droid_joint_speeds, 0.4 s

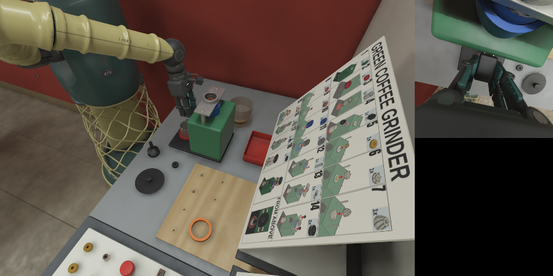R joints 122 7 67 116 -76 -58 68, 535 199 927, 13 9 -99, 55 -84 0, 31. Torso joints 561. Camera 1130 -86 1491, -56 35 -75, 55 84 -2

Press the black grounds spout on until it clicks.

[-0.01, -0.01, 0.00, -0.03, 0.01, 0.00, -0.02, 0.82, 0.000]
